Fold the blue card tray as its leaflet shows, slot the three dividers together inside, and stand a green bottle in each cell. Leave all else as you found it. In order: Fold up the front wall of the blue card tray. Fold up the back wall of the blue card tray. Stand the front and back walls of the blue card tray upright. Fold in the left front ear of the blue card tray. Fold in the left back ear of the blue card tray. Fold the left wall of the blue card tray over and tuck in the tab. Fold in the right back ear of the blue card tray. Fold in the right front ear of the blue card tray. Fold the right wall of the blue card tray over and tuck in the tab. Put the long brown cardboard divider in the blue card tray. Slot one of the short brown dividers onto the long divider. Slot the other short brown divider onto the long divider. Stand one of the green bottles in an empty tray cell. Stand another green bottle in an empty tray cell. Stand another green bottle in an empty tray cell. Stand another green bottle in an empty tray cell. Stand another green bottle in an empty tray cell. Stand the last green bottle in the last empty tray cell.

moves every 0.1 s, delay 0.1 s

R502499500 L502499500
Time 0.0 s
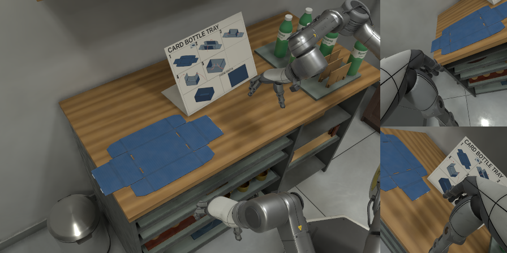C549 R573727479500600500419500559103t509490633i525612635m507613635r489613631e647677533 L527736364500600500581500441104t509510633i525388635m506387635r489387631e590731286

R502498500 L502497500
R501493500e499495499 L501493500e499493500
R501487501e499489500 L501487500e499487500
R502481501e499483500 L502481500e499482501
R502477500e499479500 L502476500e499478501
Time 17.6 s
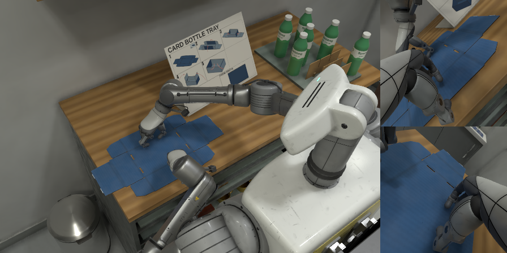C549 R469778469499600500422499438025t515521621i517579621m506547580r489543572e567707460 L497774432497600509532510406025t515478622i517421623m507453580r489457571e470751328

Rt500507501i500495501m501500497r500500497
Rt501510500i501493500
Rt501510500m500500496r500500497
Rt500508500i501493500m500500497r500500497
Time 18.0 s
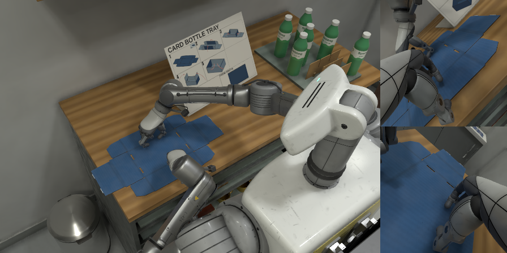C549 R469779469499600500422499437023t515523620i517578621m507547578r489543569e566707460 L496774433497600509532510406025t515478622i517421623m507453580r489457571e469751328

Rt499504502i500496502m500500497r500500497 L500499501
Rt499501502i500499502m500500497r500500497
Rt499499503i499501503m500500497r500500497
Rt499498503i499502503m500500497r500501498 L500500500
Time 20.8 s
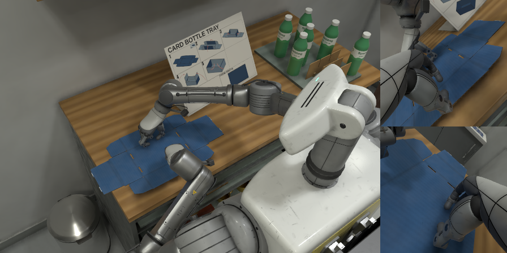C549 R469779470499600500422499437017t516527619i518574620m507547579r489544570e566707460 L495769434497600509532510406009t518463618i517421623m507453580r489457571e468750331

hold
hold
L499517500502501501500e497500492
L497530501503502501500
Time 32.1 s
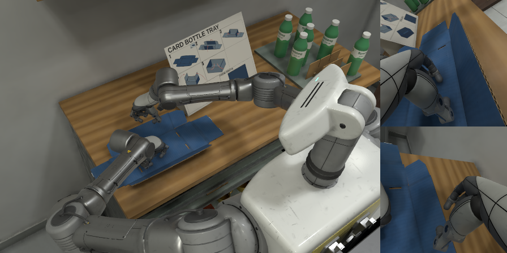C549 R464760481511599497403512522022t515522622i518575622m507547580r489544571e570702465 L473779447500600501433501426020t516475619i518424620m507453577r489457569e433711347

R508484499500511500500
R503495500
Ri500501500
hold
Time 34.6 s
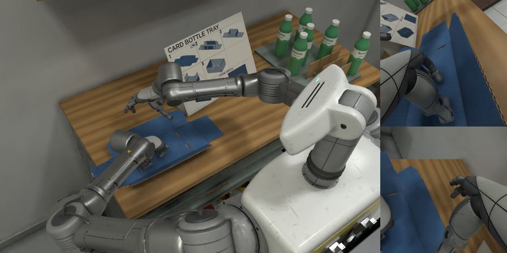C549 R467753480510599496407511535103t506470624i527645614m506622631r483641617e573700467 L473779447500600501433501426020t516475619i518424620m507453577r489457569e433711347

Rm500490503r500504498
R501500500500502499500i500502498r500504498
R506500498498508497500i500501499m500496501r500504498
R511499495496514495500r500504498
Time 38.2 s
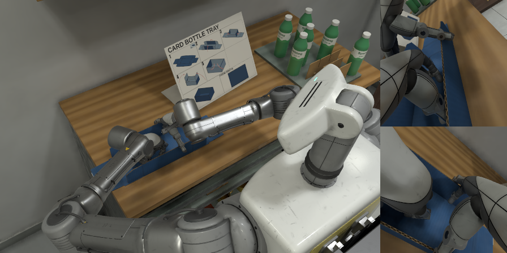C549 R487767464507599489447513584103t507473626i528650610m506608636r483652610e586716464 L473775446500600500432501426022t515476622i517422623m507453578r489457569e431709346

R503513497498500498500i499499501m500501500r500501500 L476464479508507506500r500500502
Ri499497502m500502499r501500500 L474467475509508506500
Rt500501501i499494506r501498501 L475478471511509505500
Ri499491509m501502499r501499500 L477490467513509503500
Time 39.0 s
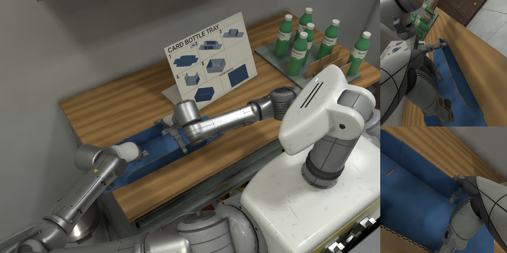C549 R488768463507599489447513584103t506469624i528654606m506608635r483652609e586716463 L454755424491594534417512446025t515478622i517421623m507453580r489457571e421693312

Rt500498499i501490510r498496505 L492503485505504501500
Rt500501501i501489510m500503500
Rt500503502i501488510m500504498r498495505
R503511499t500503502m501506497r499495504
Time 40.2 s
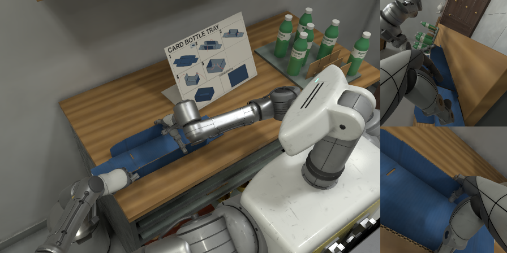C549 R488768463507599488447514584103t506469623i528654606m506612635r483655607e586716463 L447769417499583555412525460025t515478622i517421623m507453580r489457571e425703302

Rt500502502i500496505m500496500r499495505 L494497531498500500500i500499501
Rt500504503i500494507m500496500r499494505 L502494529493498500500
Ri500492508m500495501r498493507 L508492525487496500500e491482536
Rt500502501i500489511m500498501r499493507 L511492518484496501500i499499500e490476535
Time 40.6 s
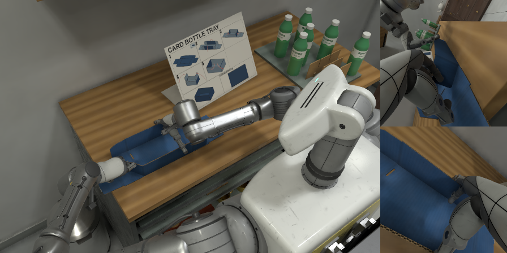C549 R488768463507599489447513584103t506469623i528655605m506607635r482652609e586716463 L444770430500585553412525459025t515478622i517421624m507453580r489457571e425705313

Rm500502501 L512492513484496503500e492477531
Rt500503502i500489510m501507500r500497503 L514492509484495506500e495481527
L516492507485495507500e497484526
L518494506486495509500
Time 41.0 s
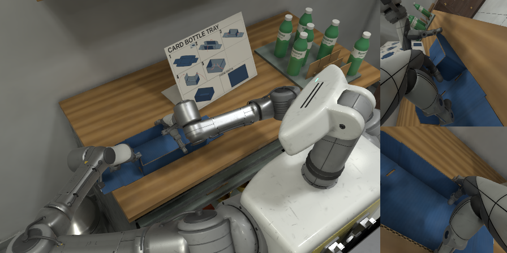C549 R488767463507599489447513584103t506467622i528650610m506604637r482650612e586716463 L448767435495594535414514451025t515478622i517421624m507453580r489457571e422696326

Rt500500501i500501499m500504497r501502497 L519495505488496511500
Rt500501501i501501499m500506496r501504496 L523496503493497508500
Rt500501501i501501499r501505495 L525497500
Rt500501501i501496504m501507497 L524499495
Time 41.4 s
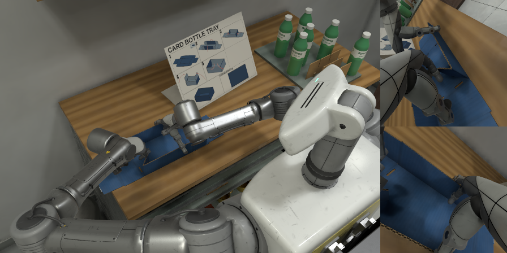C549 R488767463507599489447513584103t506469623i528652608m506607636r482651610e586716463 L454765437481597516417493445025t515478622i517421624m507453580r489457571e422693335

Rt500502501i501491509r500498503 L520499493
Ri501489511m501505499r499492508 L512495495
L504489499
Rt500499499i499495506m500499502r499495505 L497481503
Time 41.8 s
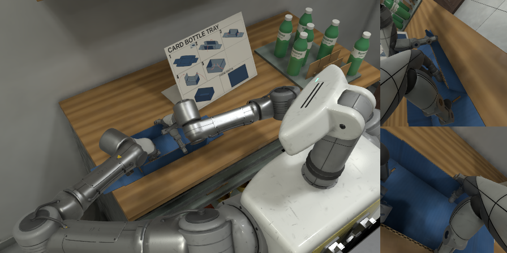C549 R488768463508599488447515584103t506469623i529654606m507609634r483657605e586716463 L463764434480597515418492444025t515478622i517420624m507453580r489457571e422695335

Rt500501501m499499503r499492507 L492476506
Rt500501501r499491508 L480482511
Ri499494507r499490509 L466493517
Rt500503502i500492508m500501500r500493507 L456500523i500501500
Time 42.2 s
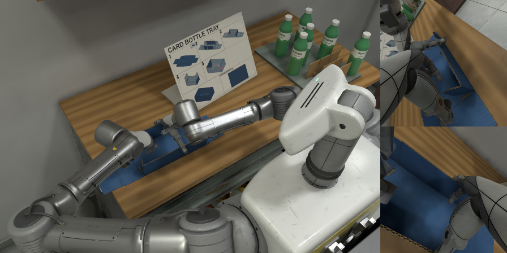C549 R488768463507599489447514584103t506468622i528654607m506608637r482651610e586716463 L461756436480597516417492444025t515478622i517420624m507453580r489457571e421689336

Ri501490510m500503497r501496505 L451501526
R503511499497500498500 L449502526
L451502524
R503511499t500499499i500499501m501508498r501501498 L457506520
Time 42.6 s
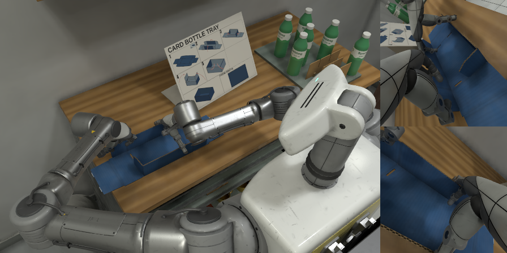C549 R488767463507599489447513584103t506469623i528652609m506603636r482651611e586716463 L440756447481597515417492444025t515478622i517421624m507453580r489457571e422687342

Ri501500500m501512498r501503495 L467511515
Ri501501499m502513498r501504494 L482520507
Rt500503502i501498502m502513497r500502498 L497525496
Ri501495506m501508498r500498502 L510518485e498506489
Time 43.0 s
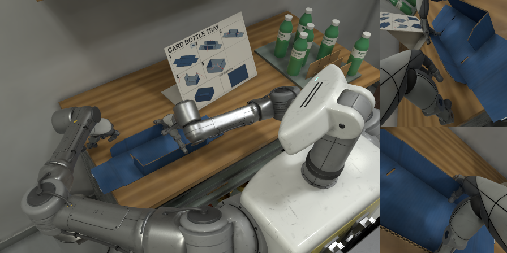C549 R488768463507599488447514584103t506465620i529657603m507612635r483654606e586716463 L425761453481597515417492444025t515478622i517421624m507453580r489457571e425690350

Ri501491511m501501499r499496506 L519506478e493498481
L526500481
L532500488
Ri499494506r500495505 L534499500i500499500
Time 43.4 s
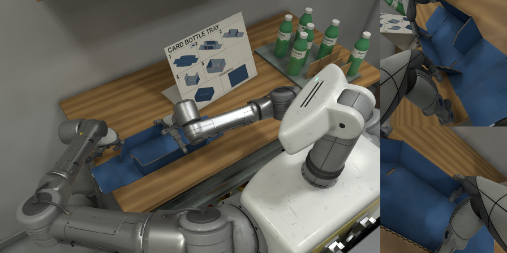C549 R488768463508599488447514584103t506466621i530657603m507611635r482656606e586716463 L431765446480597515418492444024t515478622i517422624m507453580r489457571e423690343

Ri498494507 L533499509
Rt500502502i497491509r499495505 L529499518
Ri498489511r499492507 L524499524i500498500
Rt500503502i498489511r499490509 L515499525
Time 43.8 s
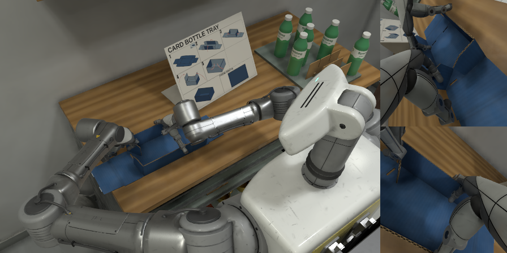C549 R488768463508599488447514584103t506466621i529655604m507611635r482655607e586716463 L443765447480597515418492444024t515478622i517422624m507453580r489457571e424692345

Rt500504502i499489510r500488510 L507499523
L502497516
L501493509
L500485502
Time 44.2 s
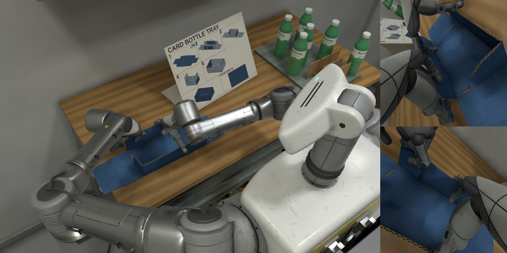C549 R488768463507599489447513584103t506466621i528651609m507609635r482650611e586716463 L448765458480597515417492444025t515478622i517421623m507453580r489457571e428693354

L500479497500500500500
L497479488499498497500i499499500
L493485479497495493500
L487494469495493489500e489492474
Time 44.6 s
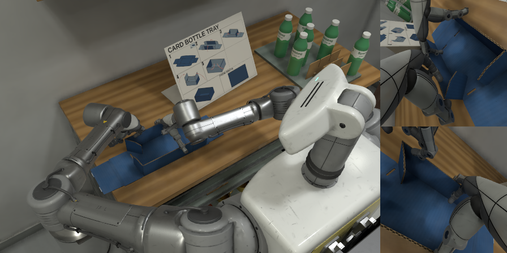C549 R488768463508599488447514584103t506467621i528650609m507608636r482649611e586716463 L448758456481597515418493444025t515478622i517420623m507453580r489457571e426690352

L485501464494492487500i500501500
L482505464494491486500
L479509466495490487500
L472515470497489490500
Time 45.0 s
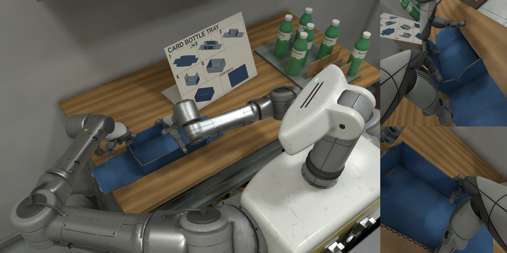C549 R488767463508599488447514584103t506467621i528650609m507608636r482649611e586716463 L443757442497600506424502435025t515478622i517421623m507453580r489457571e421688340

L466522473500488494500
L463526477502487497500
L464528481502488498500e502512481
L476529489501492499500e503511494
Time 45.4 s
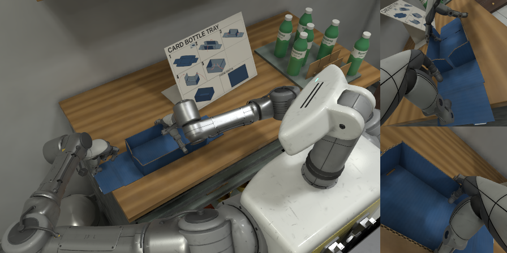C549 R488767463508599488447514584103t506467621i528650609m507608636r482649611e586716463 L430765430506600506437509423025t515478622i517421623m507453580r489457571e420692327

L488526496e505513501
L498516499e504511503
Le502505501
L500500500
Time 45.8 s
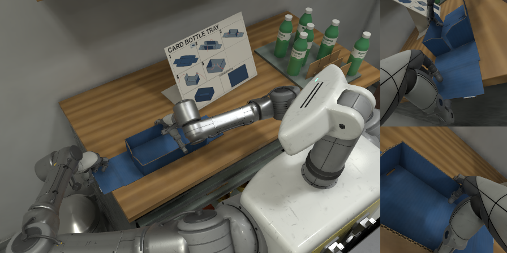C549 R488767463508599488447514584103t506467621i528650609m507608636r482649611e586716463 L423775427507599508442510419025t515478622i517421623m507453580r489457571e422696326

hold
L501501501
L502506502502499499500
L503512502504499499500
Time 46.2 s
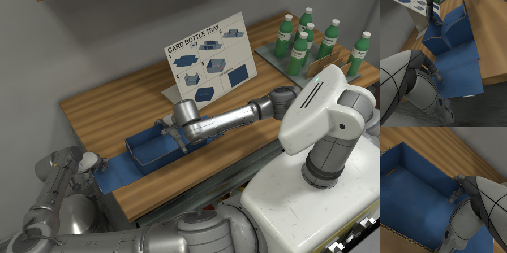C549 R488767463508599488447514584103t506467621i528650609m507608636r482649611e586716463 L423775427506599508442510419025t515478622i517421623m507453580r489457571e422697326

L505510503
L508504505
L510500506
L510499506498500501500
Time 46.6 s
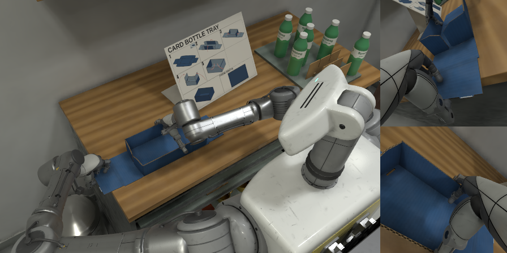C549 R488767463508599488447514584103t506467621i528650609m507608636r482649611e586716463 L424779428507599512443514419024t515478622i517422623m507453580r489457571e423700326

L508496505
L506493503498500501500t501495500
L505490502501500499500t501493500e498494500
L504488501504500497500t502491499
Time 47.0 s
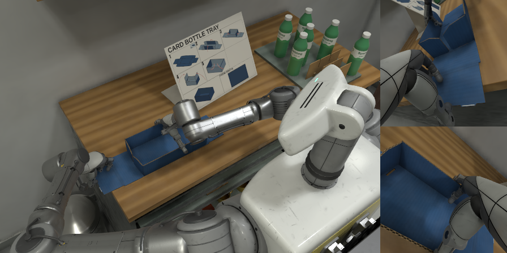C549 R488767463508599488447514584103t506467621i528650609m506608636r482649611e586716463 L426777430506599509443511419030t514484623i517421623m507453580r489457571e423699327

L505484501508500494500t502490499
L507481502511500492500t502488498
L510478504513500490500t502487498
L514479507513500490500t503486497
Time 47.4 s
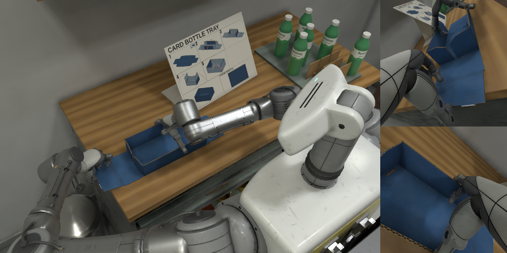C549 R488767463508599488447514584103t506467621i528650609m506608636r482649611e586716463 L427771430512597519444523420031t514484623i517421623m507453580r489457571e422698322

L519488511512500491500t503485497
L523499515509500493500t503484498
L526498518t503484499e503508509
L528492519499500499500t502485501e497493513
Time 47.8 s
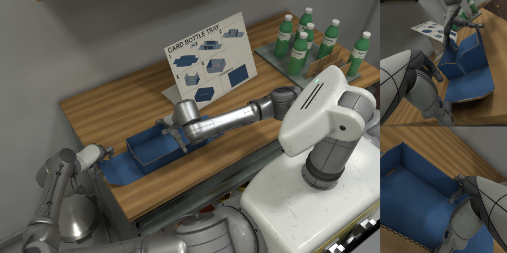C549 R488767463508599488447514584103t506467621i527650609m506608636r481649611e586716463 L432763433522592534447540425028t515481619i517421623m507453580r489457571e424703319

L523478518492500505500
L525475517487500508500t501494500
L528476519486500509500t501493500m500501499
L527479518488499509500
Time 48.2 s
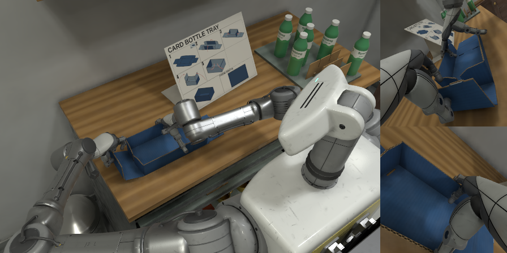C549 R488767463508599488447514584103t506467621i527650609m506608636r481649611e586716463 L442758440517595525445530422023t515476622i517421623m507452581r489457571e421693327

L510480506496499503500
L489480492505499496500t502491498m500501499
L470480479512500491500t501494498m500501499
L462481472514500489500t500499499
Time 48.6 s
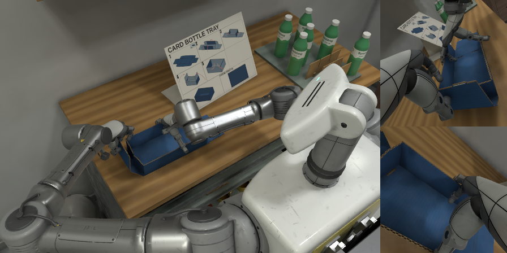C549 R488767463507599488447514584103t506467621i527650609m506608636r482649612e586716463 L446749443512598518444522420017t516471622i517421623m507453580r489457571e419685330

L461493469513500490500t500502499m500500501
L463507468511500491500t499506500e507525469
L467523468509500492500t499507501e510530476
L471531470507500494500t499506501e511531484
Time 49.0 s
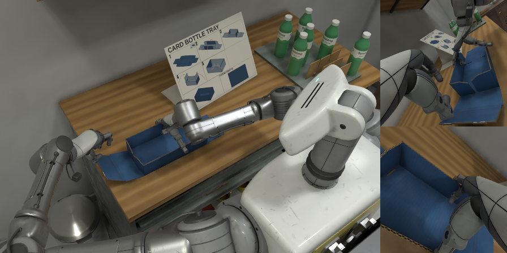C549 R488767463508599488447514584103t506467621i527650609m506608636r481649611e586716463 L431746431524590536448543426018t516472621i517421623m507453580r489457571e420692314

L479534478504500496500e510527494
L487530488
L495519496
hold
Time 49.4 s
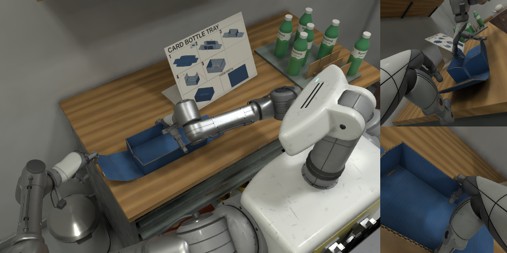C549 R488767463508599488447514584103t506467621i527650609m506608636r481649611e586716463 L422758422530585543451552430024t515477622i517421623m507453581r489457571e424702309

hold
hold
L497513498
L494525497500501501500
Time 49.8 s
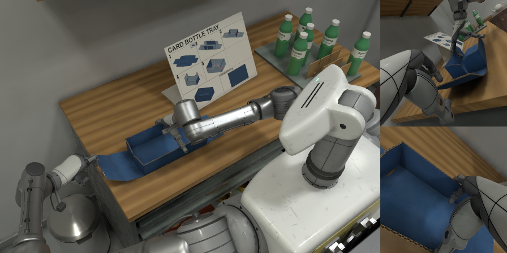C549 R488767463508599488447514584103t506467621i527650609m506608636r481649611e586716463 L421760421529586542451552430024t515477622i517421623m507453581r489457571e425703309

L499526500
L507518505
L517503511500502500500
L525491517499504500500e498496510
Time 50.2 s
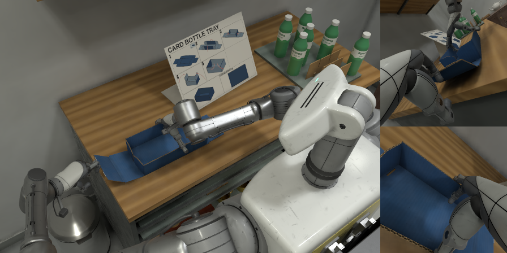C549 R488767463508599488447514584103t506467621i527650609m506608636r481649611e586716463 L422769422530586542450552430024t515477622i517422623m507453581r489457571e427709312

L528481520499507501500i500499500e495490515
L526476520499510501500e495489519
L526476520499512501500e496491525
L527480521499513501500e498494529
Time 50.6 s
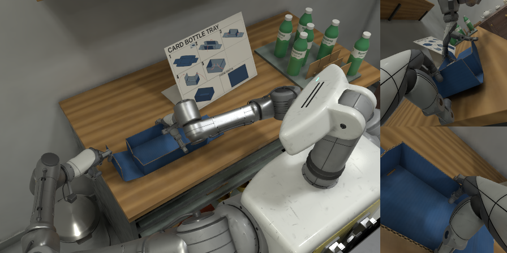C549 R488767463508599488447514584103t506467621i527650609m506608636r481649611e586716463 L432761430534586538442551436024t515477622i517421623m507453581r489457571e426706317

L529486522499514501500e501497534
L530492523499514500500e505502537
L529504523500512500500e508506538
L527514521500510500500i500499501
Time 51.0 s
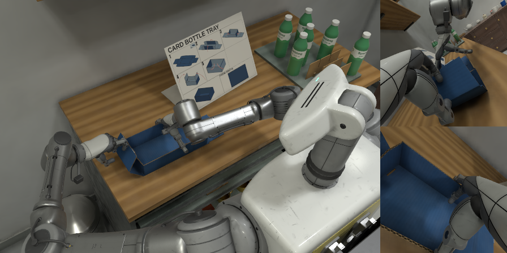C549 R488767463508599488447514584103t506467621i527650609m506608636r481649611e586716463 L444756438540587530431550448024t515477622i517421623m507453581r489457571e426705330

L525518518501506498500
L524516516502502497500
L518513511498500504500
L510509506493500511500
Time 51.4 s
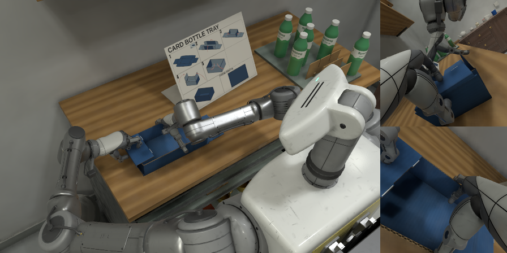C549 R488767463508599488447514584103t506467621i527650609m506608636r481649611e586716463 L454762445544585528428553454024t515477622i517420624m507453581r489457571e431710341

L504504503494499510500
Li500501500
L500500500500500501500
L500500500
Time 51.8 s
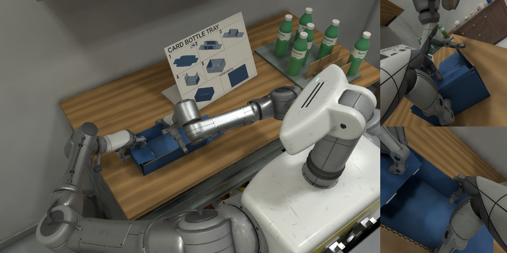C549 R488767463508599488447514584103t506467621i527650609m506608636r481649611e586716463 L456765446535591522424541450025t515478622i517420624m507453581r489457571e430707343

hold
L501501500499500501500t500499500
L501502501495500507500
L501503501492500514500t500495499i501506498m500500498r500500499e493479510
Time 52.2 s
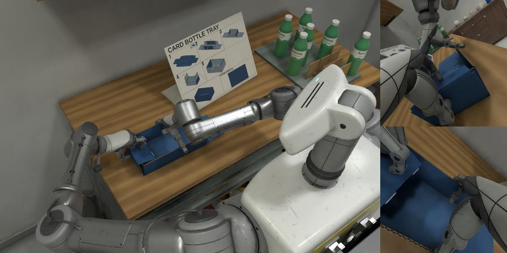C549 R488767463508599488447514584103t506467621i527650609m506608636r481649611e586716463 L456765446533592521423540450025t515478622i517420624m507453581r489457571e429707343

L500501501491500516500t500495499m500500497r500500498
L499500500491500515500r500499497
L498500499492500512500t500497500m500500498
L497500498494500510500t500498500
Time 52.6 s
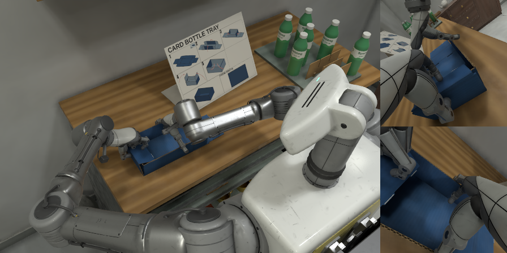C549 R488767463508599488447514584103t506467621i527650609m506608636r482649611e586716463 L456765446514599509417517447022t516475622i517420623m507453578r489456569e427698347

L496501497496499506500t500498500i501507499m500500499
Li501508499
L497503497t499499500i501509499
L497503497t500499499i501508499
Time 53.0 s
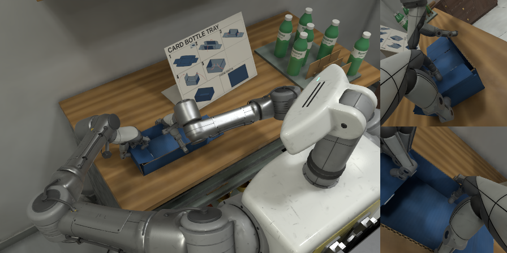C549 R488767463508599488447514584103t506467621i528650609m506608636r482649612e586716463 L455764446507600505416509446022t516474622i516418623m507453577r489456568e426695348

hold
L497504498
hold
hold
L497505498
hold
L497505498
L497506498
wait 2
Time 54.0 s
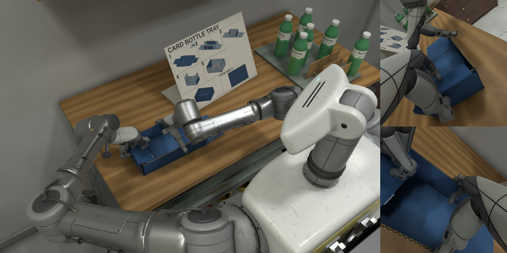C549 R488767463508599488447514584103t506467621i528650609m506608636r482649612e586716463 L455764446507600505416509446021t516473621i516418623m507453577r489456568e426695348

hold
L497506498
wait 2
L498502499503500495500i501505499
L500498500506500490500i500501500
L502498502508500488500
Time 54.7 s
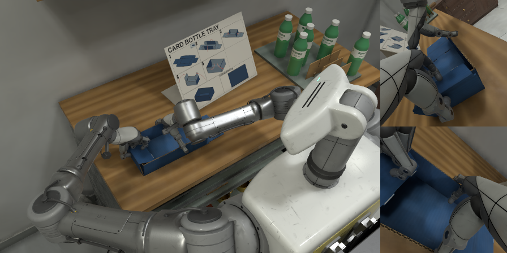C549 R488767463508599488447514584103t506467621i528650609m506608636r482649612e586716463 L455765446510599507417512446021t516473621i517419623m507453577r489456568e426696347

L505500503507500490500
L505503503i500499500e504508502
L504505503500500499500e502501506
L503506502497500503500
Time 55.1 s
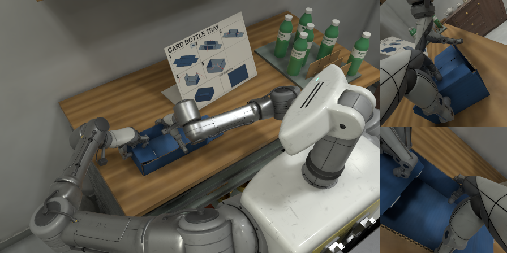C549 R488767463508599488447514584103t506467621i527650609m506608636r481649611e586716463 L457764447523596516419528448022t516474621i516418623m507453577r489456568e427701345

L502507501496500506500t500498500
L502506501495501508500
L502505501495500508500
L502504501496500505500i500501501
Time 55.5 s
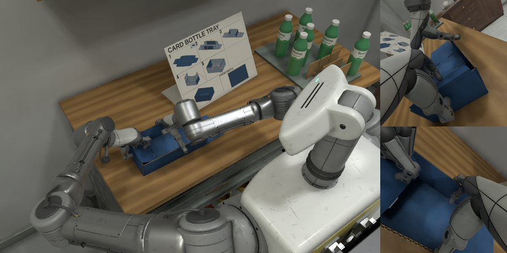C549 R488767463508599488447514584103t506467621i527650609m506608636r481649611e586716463 L457766447516598511417519447022t516474621i517418623m507453576r489456568e427699348

L501503500t501497500
Lm500500502
L501502500500500500500
Li500504499m500500505r500501503
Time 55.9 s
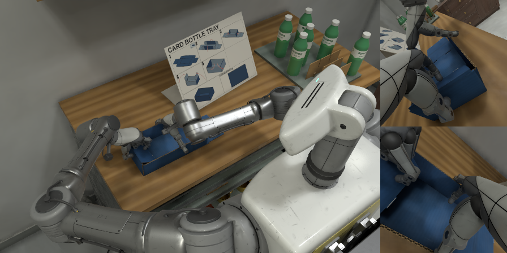C549 R488767463508599488447514584103t506467621i527650609m506608636r481649612e586716463 L457767447511599507417513446022t516474621i517419624m507453576r489456568e427697349

L501501500499500502500t501488498i502513496m500500501r500501501
L501500499498500503500t502480495i504521492m500500497r500500497
L500499499498500504500t502477493i504520492m500500497r500500497
L501498499497500503500t502475492i502514496m500500497r500500497
